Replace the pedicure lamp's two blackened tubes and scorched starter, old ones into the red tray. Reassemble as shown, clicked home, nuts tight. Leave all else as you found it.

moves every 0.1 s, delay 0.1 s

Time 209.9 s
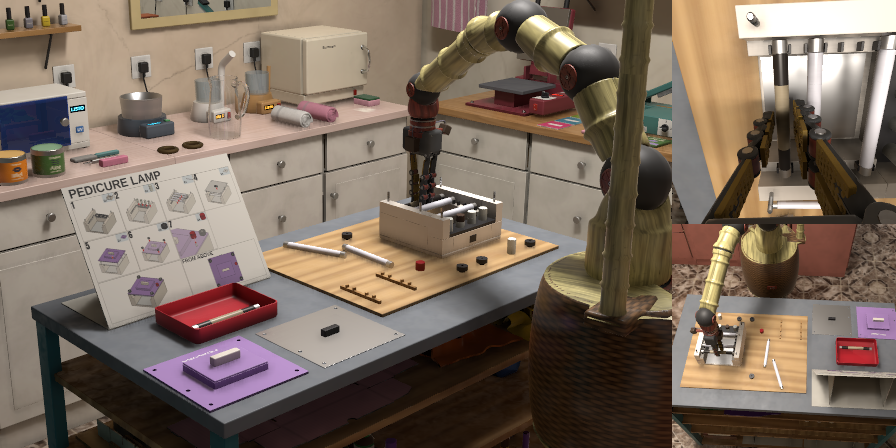C519 R550691864500600500568500427023e595572782

hold
hold
hold
hold
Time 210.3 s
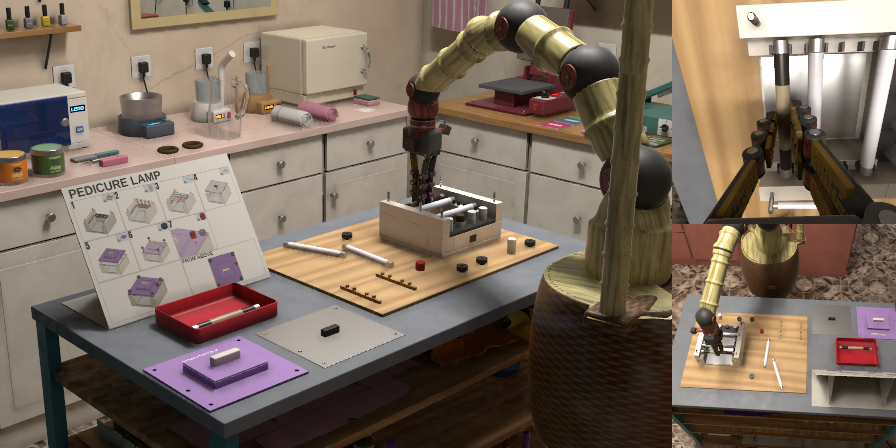C519 R550691864500600500568500427015e595572782

hold
hold
hold
R501485498
R501471498
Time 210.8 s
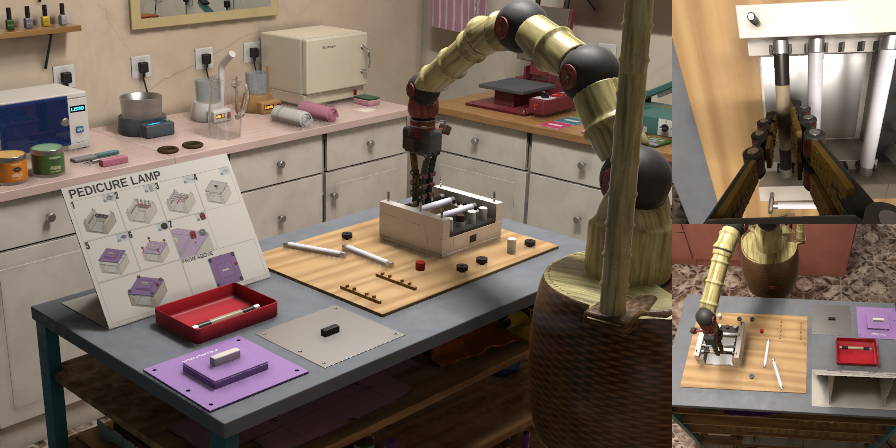C519 R550691864500600500568500427015e595572782

R501457498
R499455497
R492459491
R484466482
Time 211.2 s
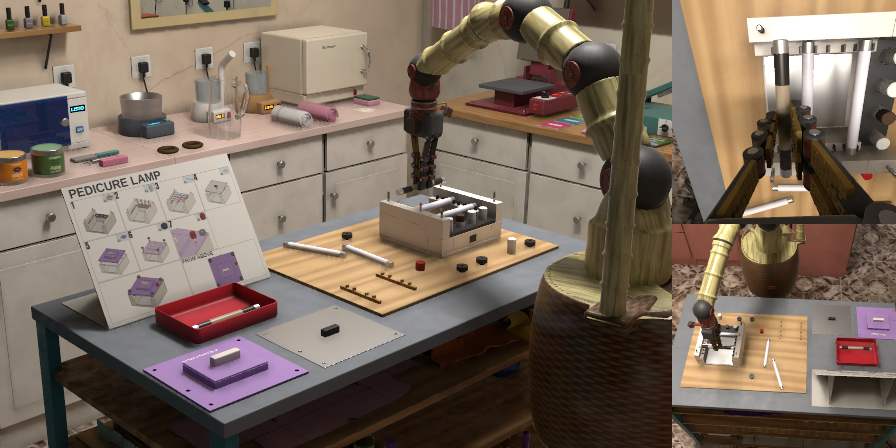C519 R550675864500600500568500427015e597564777

R471476467
R461482456500500500500
R455491449
R454495448
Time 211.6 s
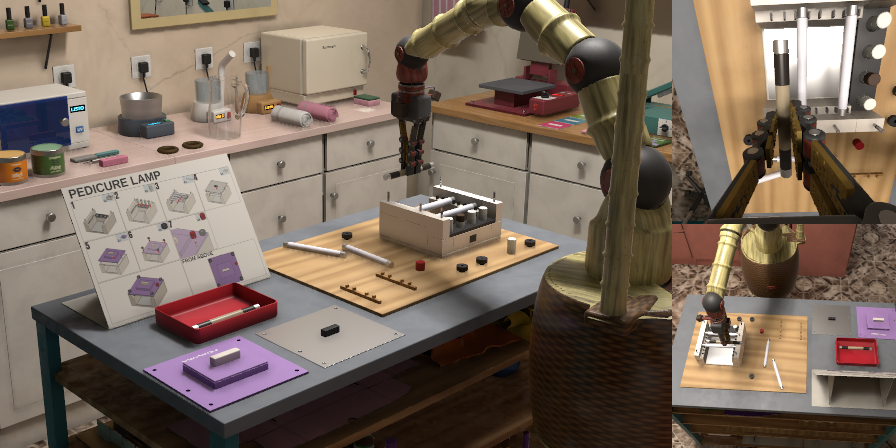C519 R537667850500600500568500427015e592558767

R455500449
R455502450
R455505449
R455506449
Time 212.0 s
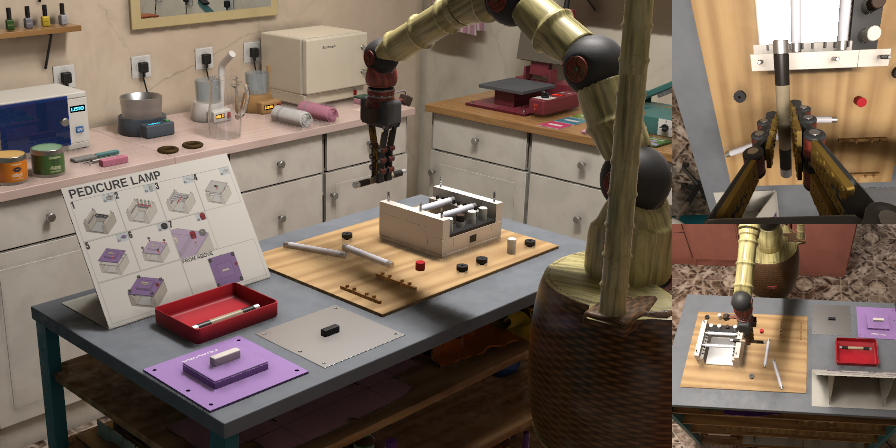C519 R519668830501600500568500427015e584556757

R455506449
R456507450
R456509450
R456510451
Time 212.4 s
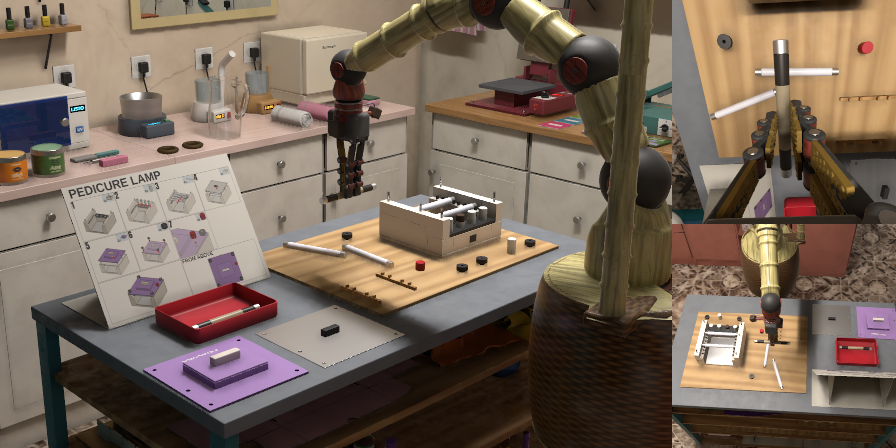C519 R500671809501600501568500427015e575557749

R456511451
R457511451
R457511451
R457512451
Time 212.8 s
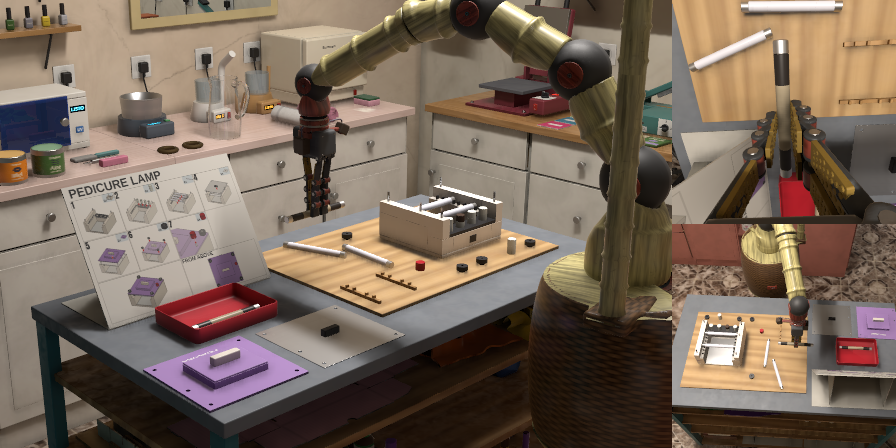C519 R484676792501600501568500427015e567561743

R457513451
R457514452
R457515453
R458516453
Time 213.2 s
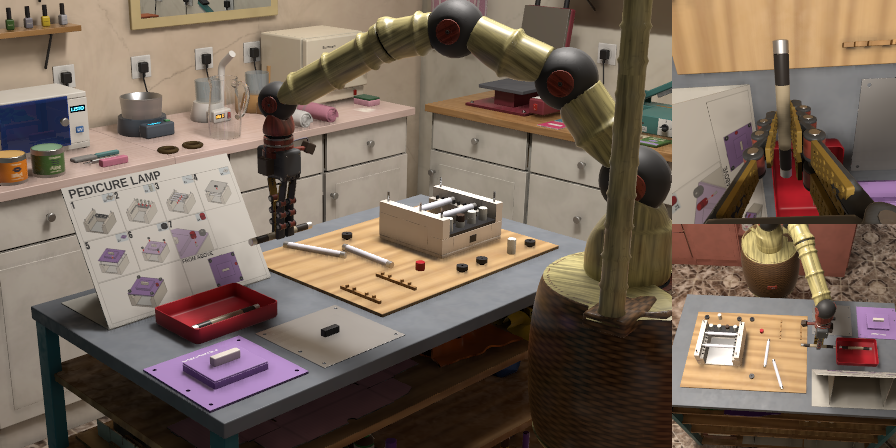C519 R464682769501600501568500427015e552571733

R458518452
R459519453499499502500
R463521457
R468520464
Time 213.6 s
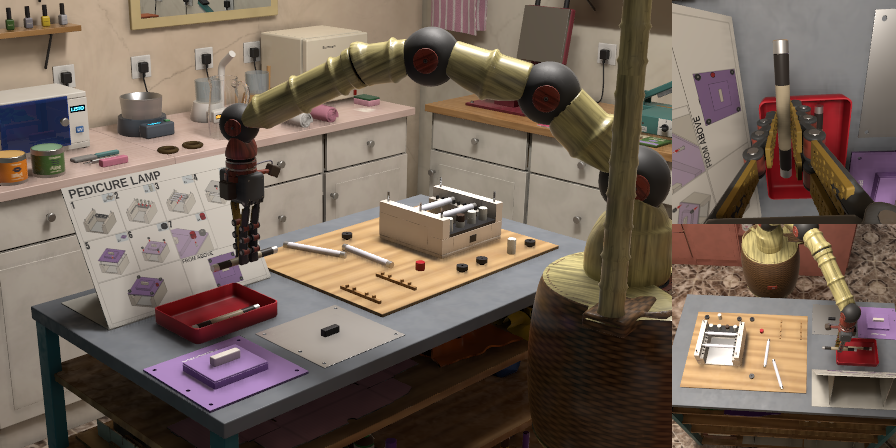C519 R448690752501600500569499427015e543581727

R477518474
R487516484
R496509494
R500501499
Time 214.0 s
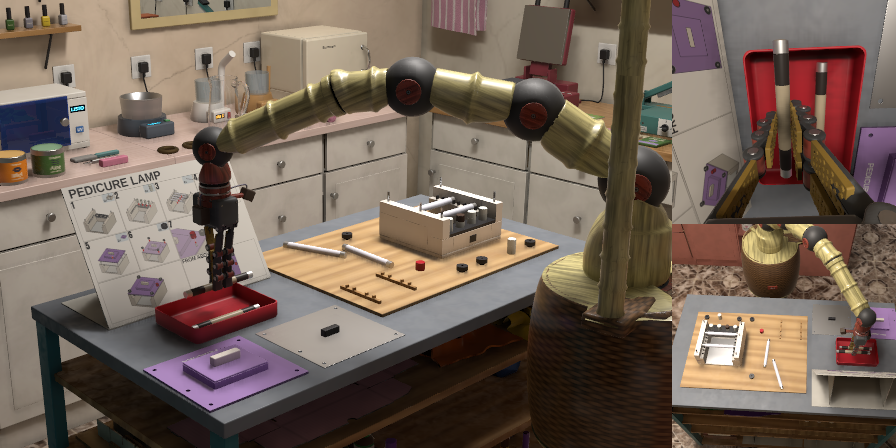C519 R437698740501600500569500428015e536593722

hold
hold
hold
hold
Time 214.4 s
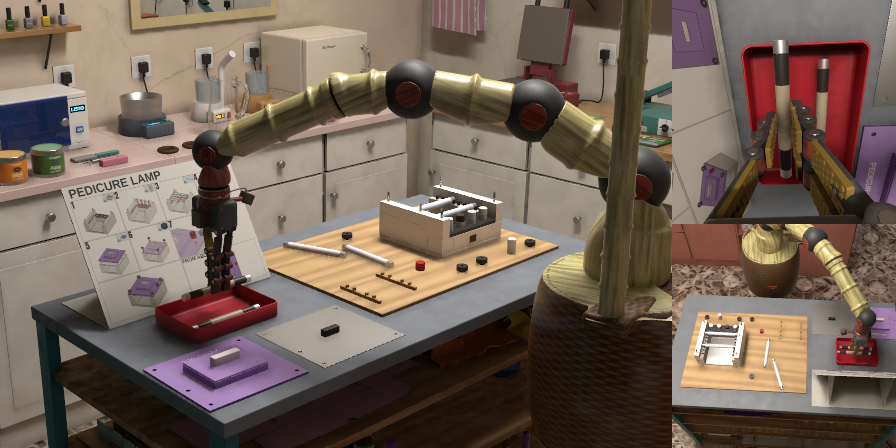C519 R437699740500600500569500428015e536593722

hold
R504497501
R504497502
hold
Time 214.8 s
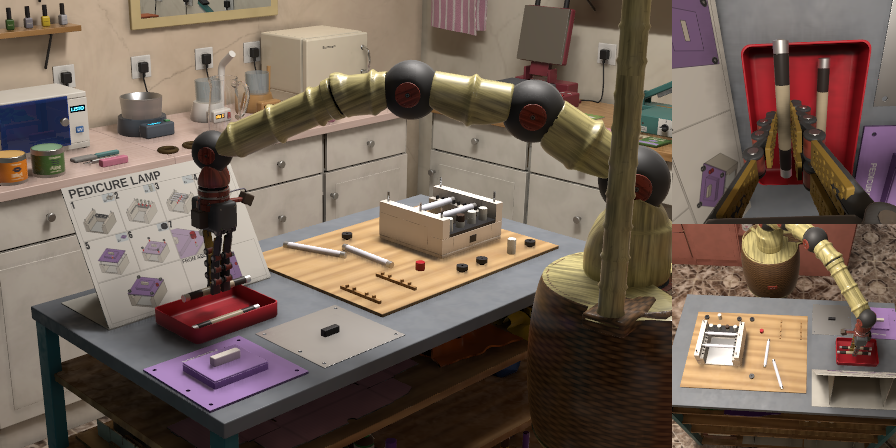C519 R437699740500600500569500428015e536593722

hold
hold
R497501494
R493504490
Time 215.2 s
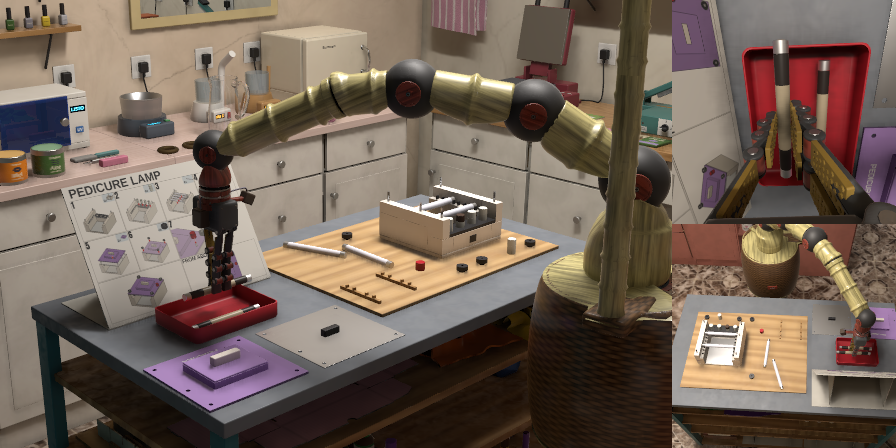C519 R437699740500600500569500428015e536593722

R493508490
R496509494
R499514497
R500517498
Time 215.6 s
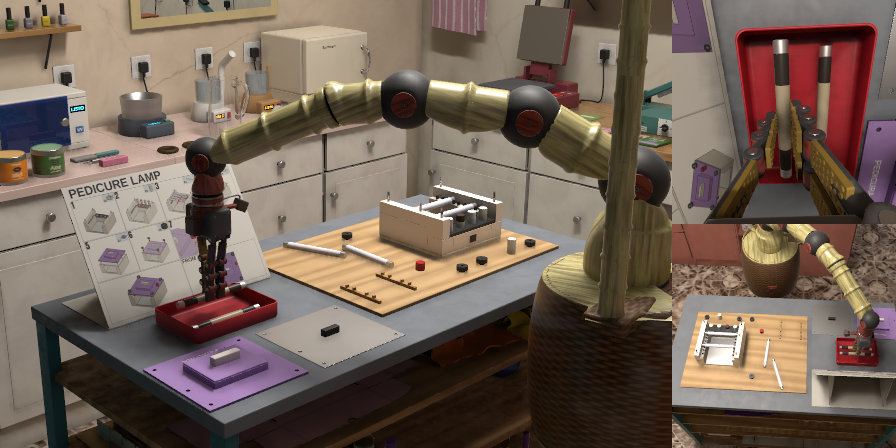C519 R434703737500600500569500428015e534598720

R501517498
R501512499
R502505500
hold
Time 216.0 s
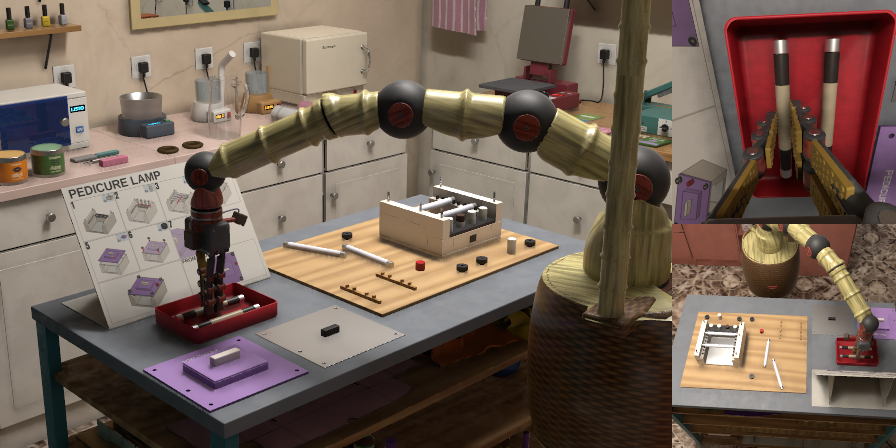C519 R434710736500600500569500428015e532603720

hold
hold
hold
R502498500500499500510
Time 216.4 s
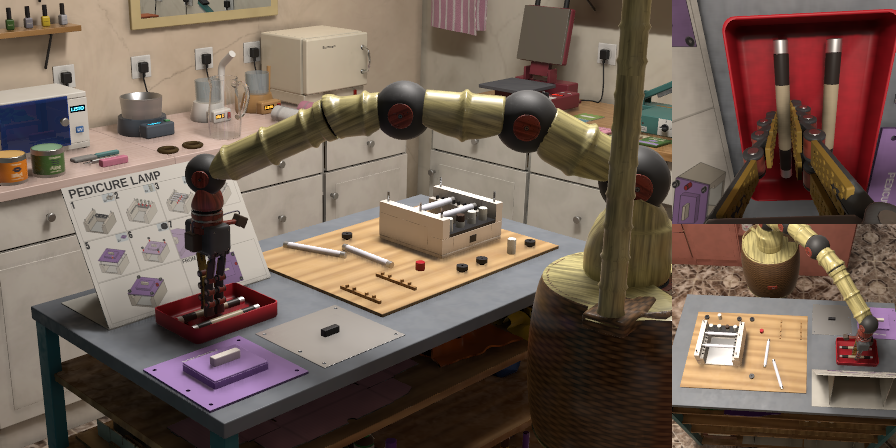C519 R434710736500600500569500428015e532603720

R502498500500499500508
hold
hold
hold
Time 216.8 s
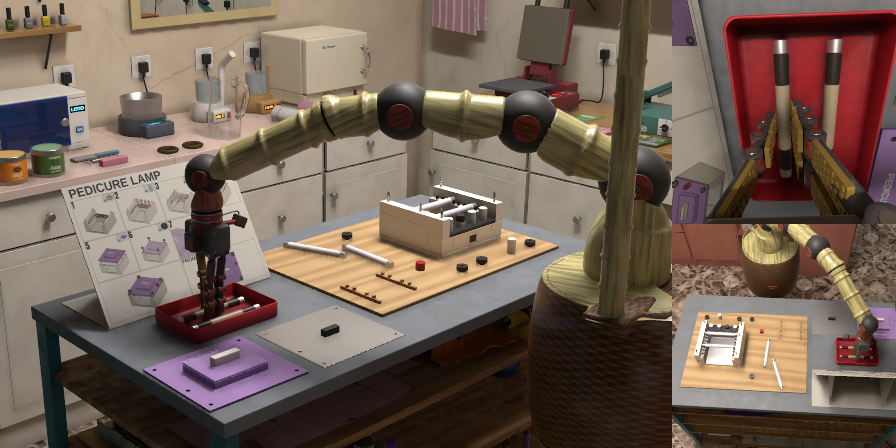C519 R434710736500600500570500428022e532603720

hold
hold
hold
R502484500
R503470500500500500506
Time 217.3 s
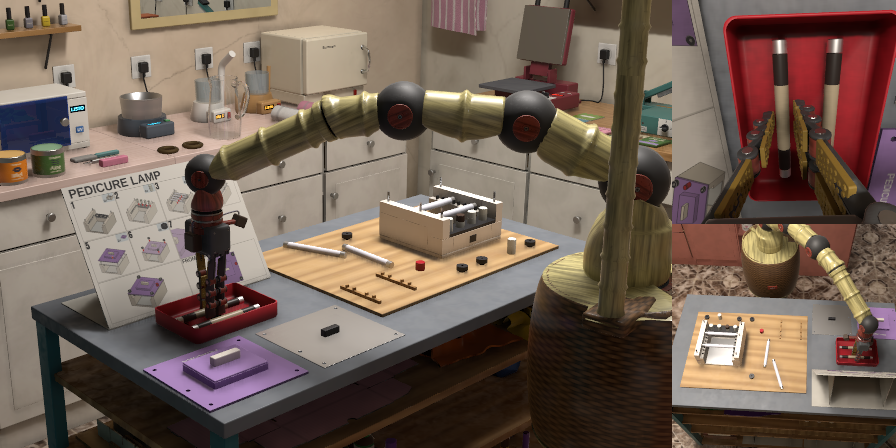C519 R434710736500600500570500428023e532603720

R507457504
R517456509
R530456520
R543460529500501500500
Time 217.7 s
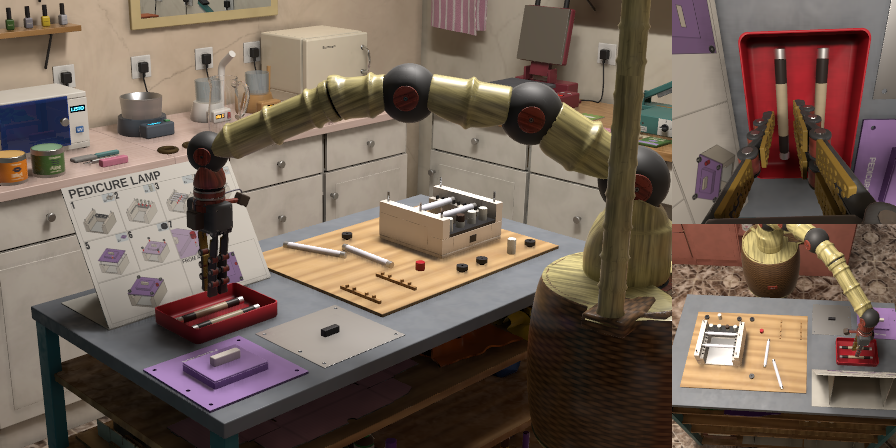C519 R437694739500600500570500428023e538587721

R553466535
R556471537
R557475538
R556478539
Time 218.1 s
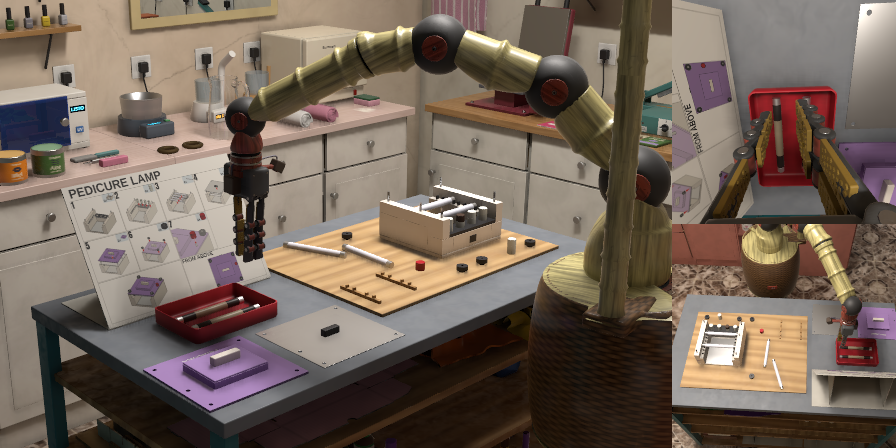C519 R455683751499600500569501428029e550571726

R557480539
R558482540
R559483540
R559485540
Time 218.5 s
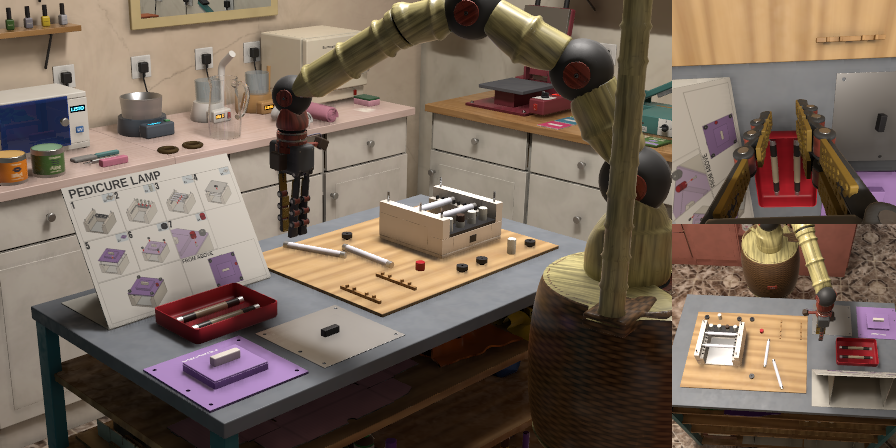C519 R480674769499600500569501428029e570554733

R559486540
R559487541
R559488541501501498500
R559489541
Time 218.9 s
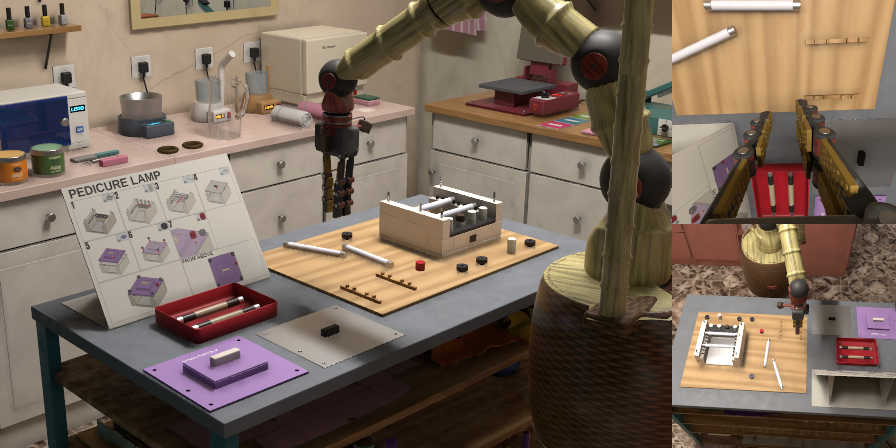C519 R501670783499600499569501428029e581548736

R559491541
R560492541
R560494541
R560495541
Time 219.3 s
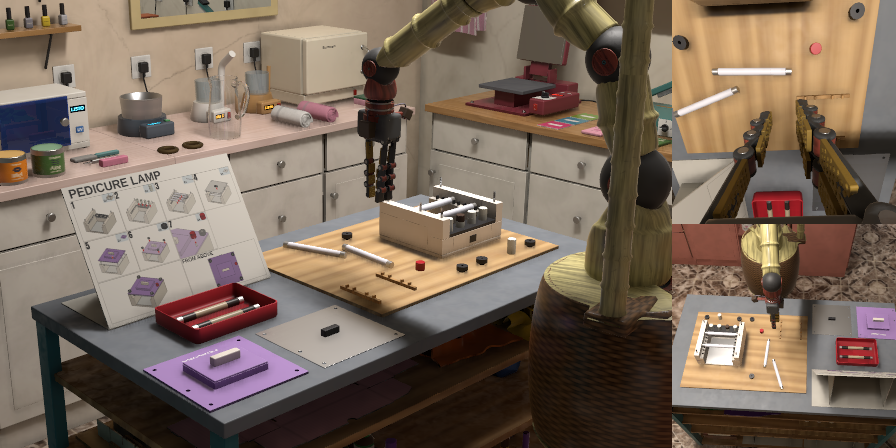C519 R524666799499600500568500427029e593543740

R560497541
R560499542
R560503541
R559507541
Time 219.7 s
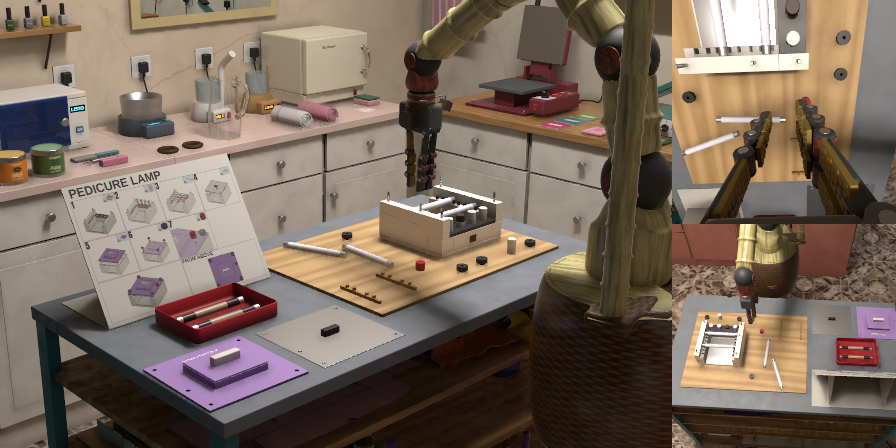C519 R550665818499600499568500427029e606541746

R554513537
R546521532
R530530520
R515535510
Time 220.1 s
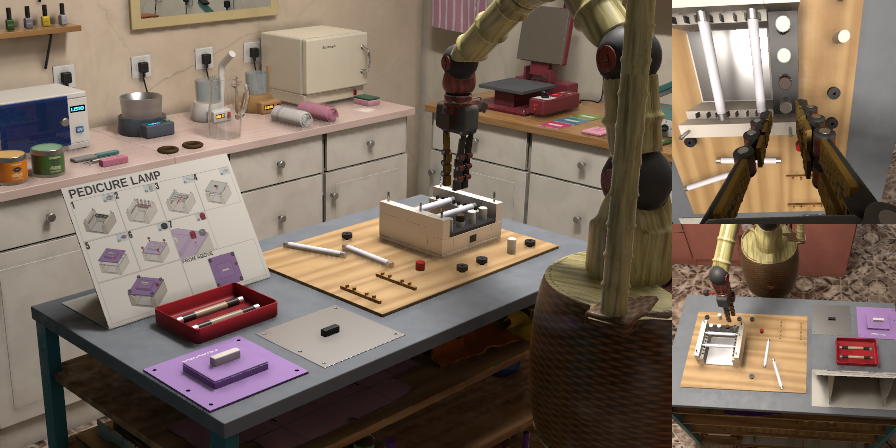C519 R569670831499600499568500427029e611543753

R504533502
R501525500
R500514498
hold
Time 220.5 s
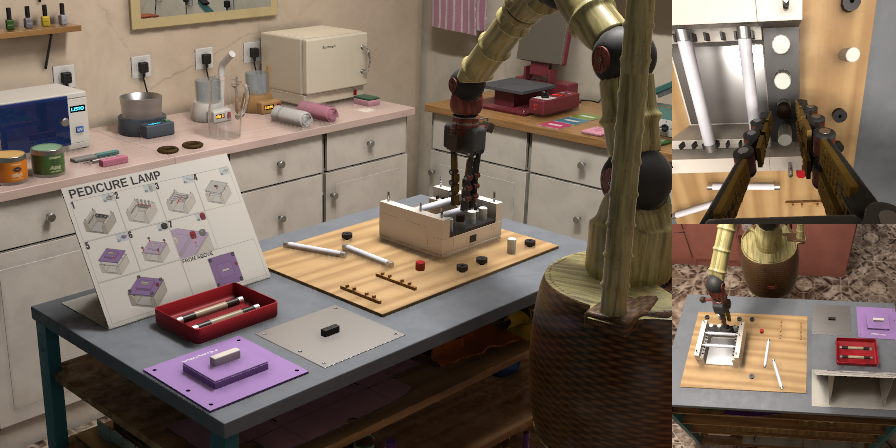C519 R572684833500600499568500427029e609548759

hold
hold
hold
hold
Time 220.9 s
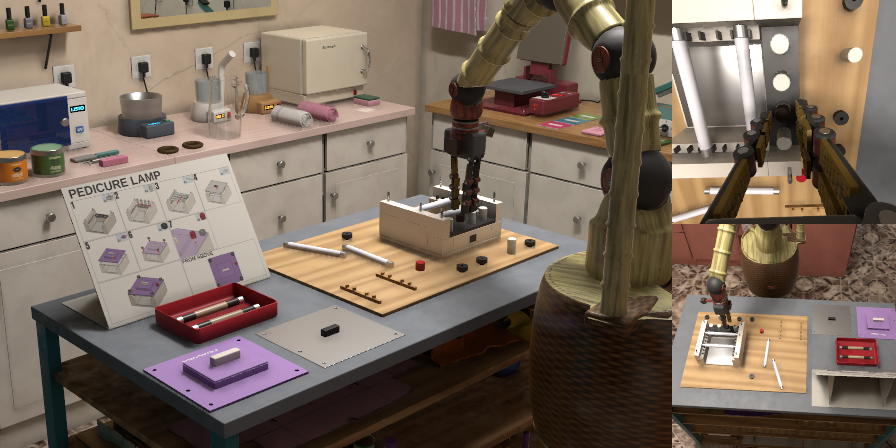C519 R573685833500600500568500427029e609549760

hold
R499498498
hold
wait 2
R500505498
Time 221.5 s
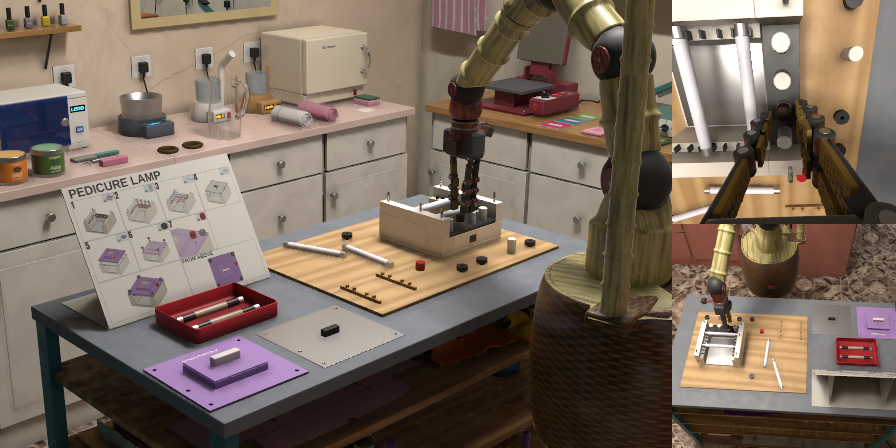C519 R572685833500600500568500427029e609549760

R500511498
R500515498500501500500
R500513499
R500508498
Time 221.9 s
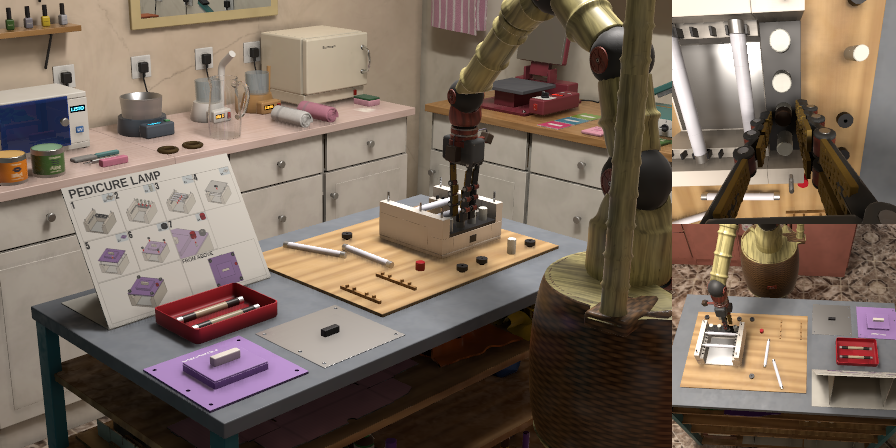C519 R572691833500600500568500427029e608552762

hold
hold
R500498499501500500483
R500498499
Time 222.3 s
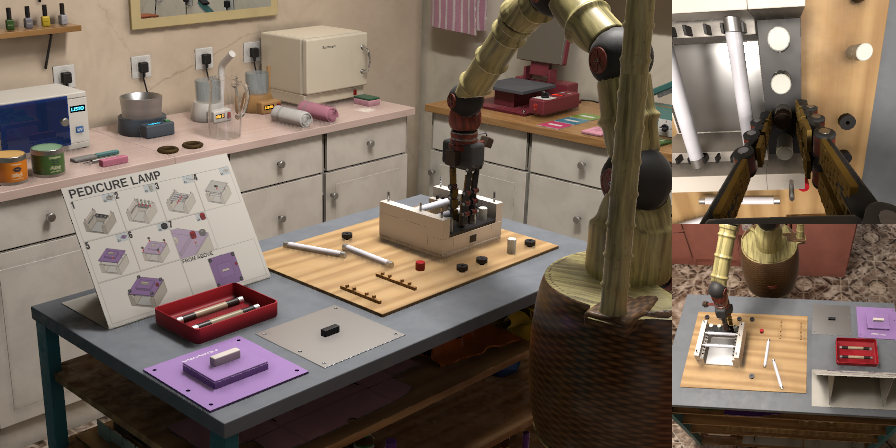C519 R572691833500600500568500427029e607552762

hold
hold
hold
hold
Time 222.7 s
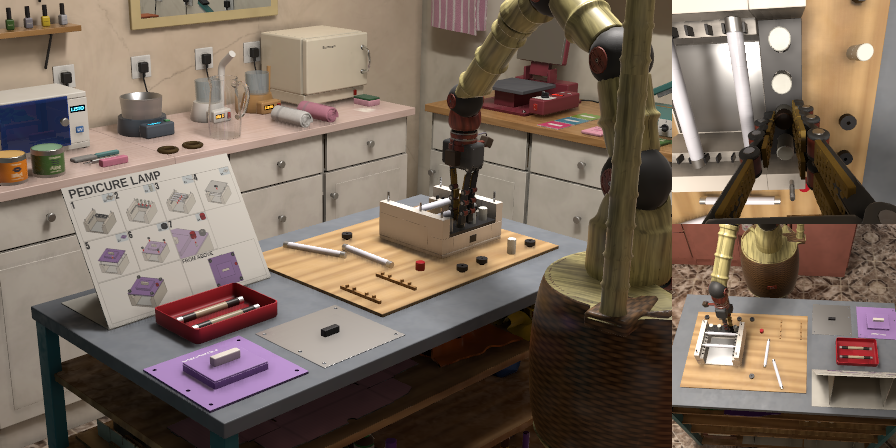C519 R572691833500600500568500427020e607552762

hold
hold
R501498499500500500504
hold
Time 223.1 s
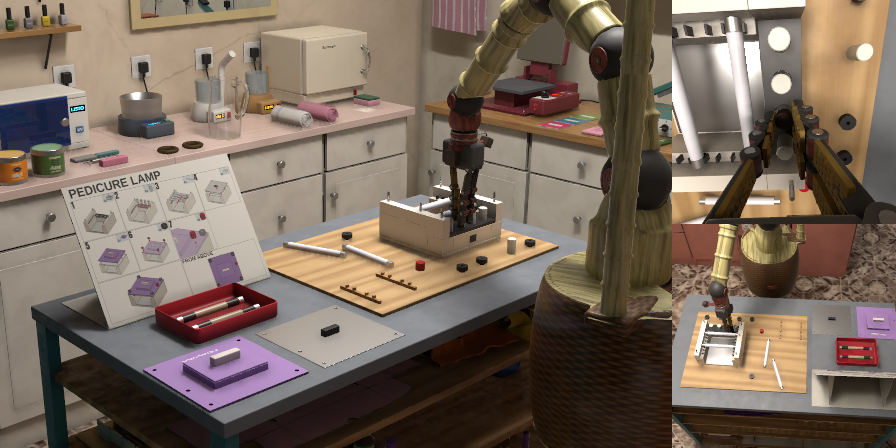C519 R572691833500600500568500427019e607552762

hold
hold
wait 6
R501485498
R501470498
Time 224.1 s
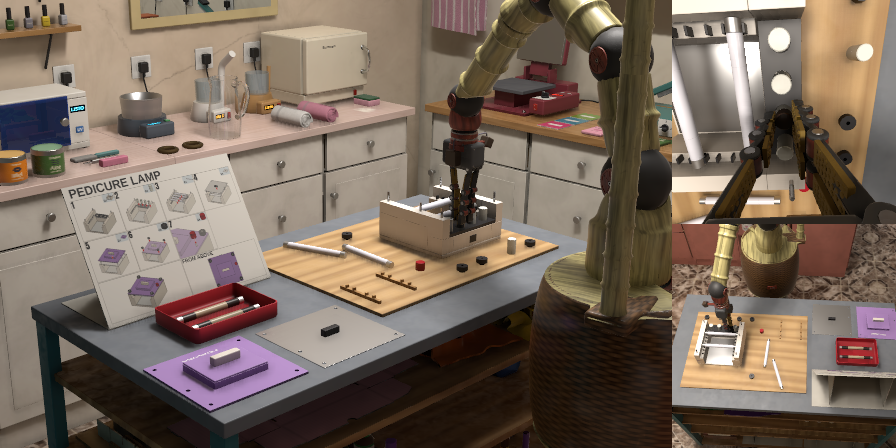C519 R572691833500600500568500427019e608552762

R501456498
R500453497
R497453497
R492458493
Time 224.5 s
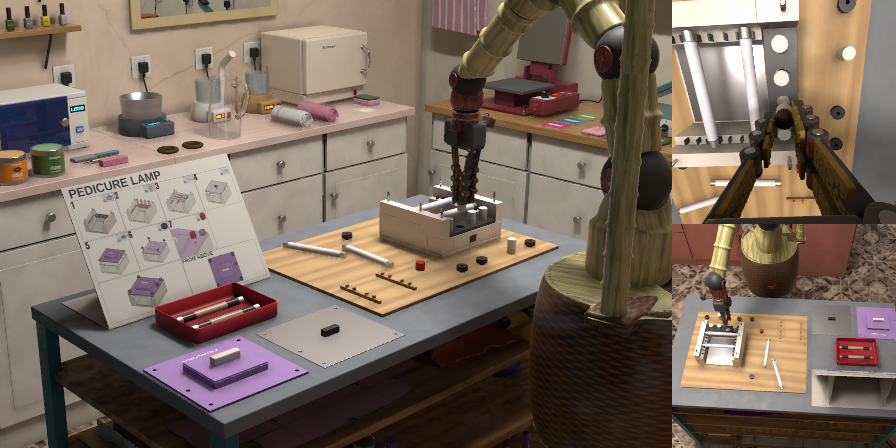C519 R572675833500600501568501426019e611543754

R478466483
R463474471
R450484461
R445491457
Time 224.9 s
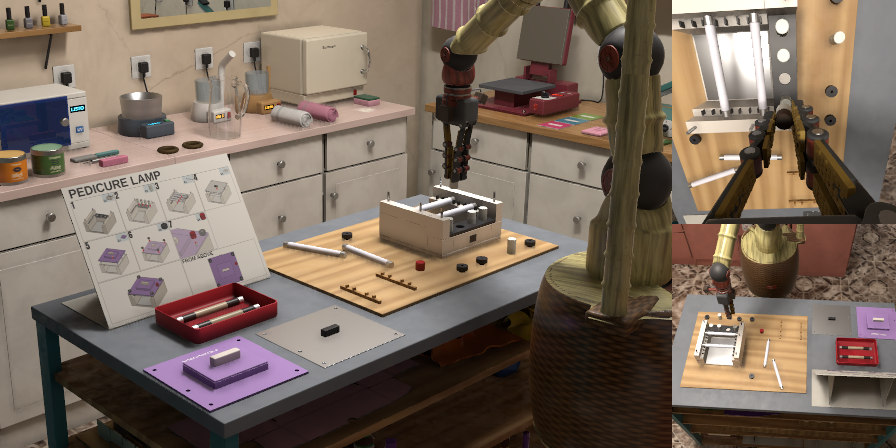C519 R562662825500600501568500426019e609539746

R444498455499499501500
R444502456
R444505457
R444506457
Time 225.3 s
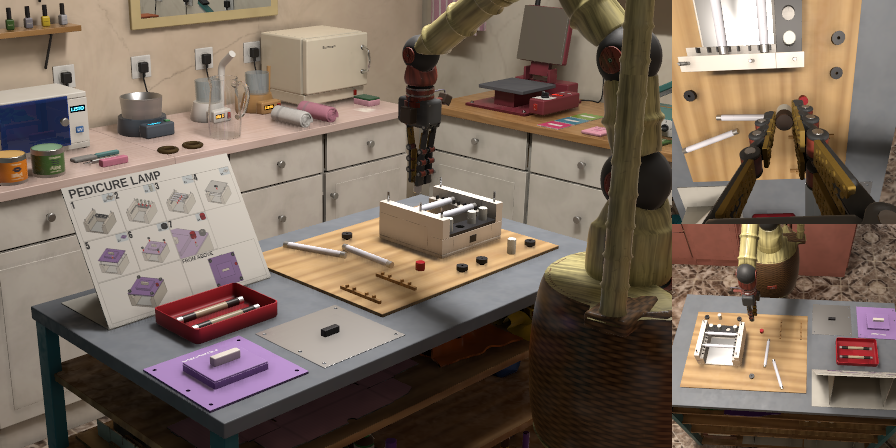C519 R542662809501600501568500427019e602539741

R444507457
R445508457
R445510457
R445511457
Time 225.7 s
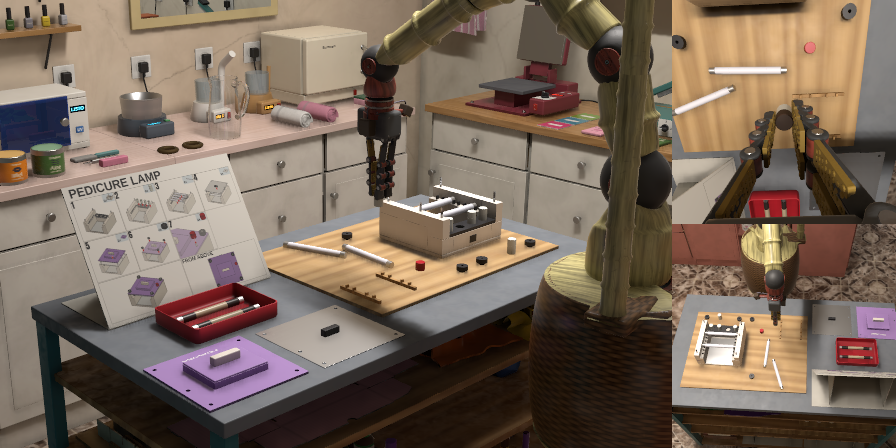C519 R519665792501600501568500427019e591542737

R445512458
R446513458
R446514459
R446514459499499502500
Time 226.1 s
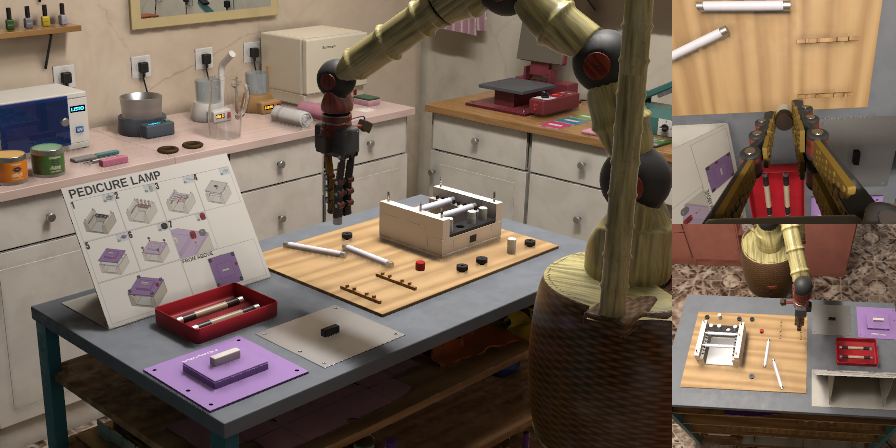C519 R496670775501600501568500427019e578548732

R446515459
R446516459
R446517459
R447518459
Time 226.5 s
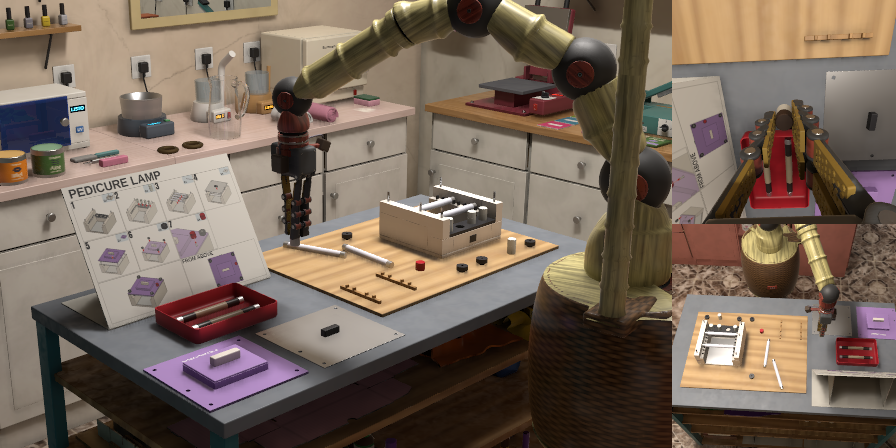C519 R471677756501600501569500428019e559562726

R447520459
R448521460
R452523464
R459523469
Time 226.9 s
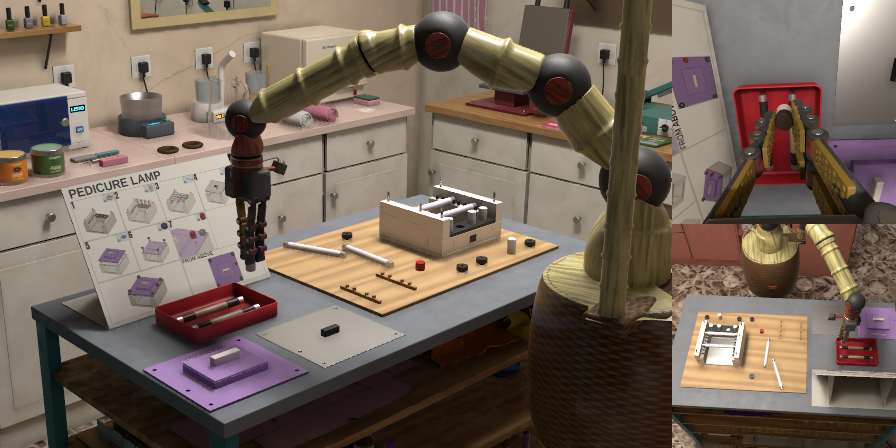C519 R449686739501600501569500428019e543578719

R473522478
R485518488
R495510496
hold
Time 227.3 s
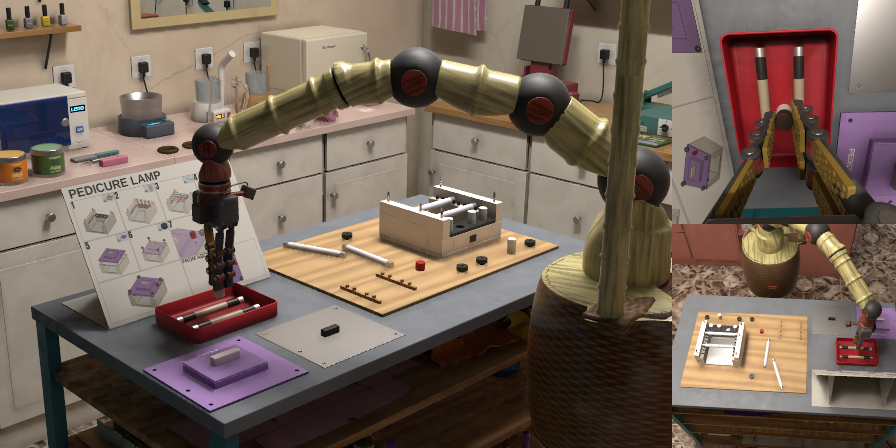C519 R439694731501600501569500428019e538587717

hold
hold
R501499500
hold
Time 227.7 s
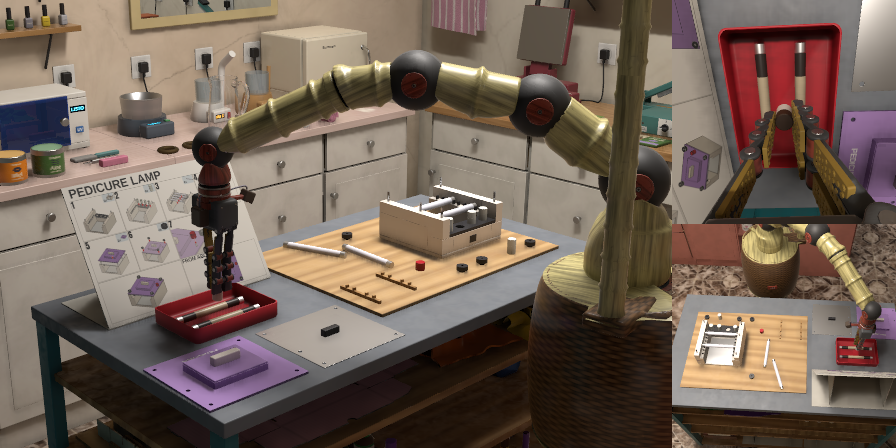C519 R438695731500600500569500428019e537588717

hold
R502498501
hold
R502498501
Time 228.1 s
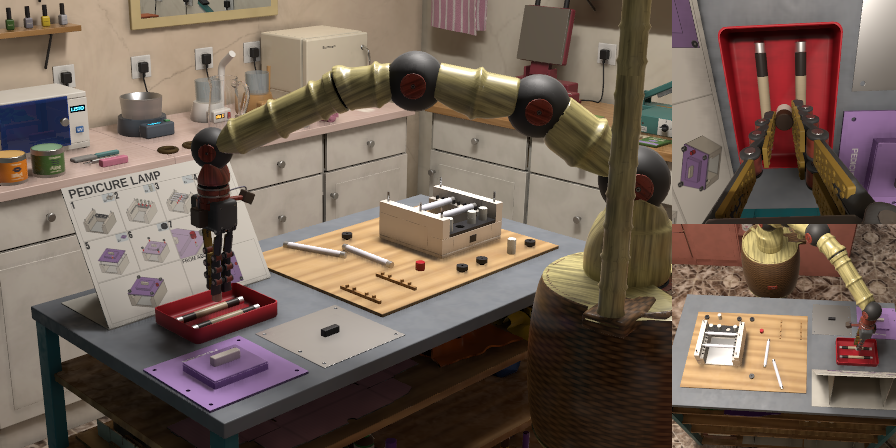C519 R438695731500600500569500428019e537588717

hold
hold
R502510500
R502521500
R502526500
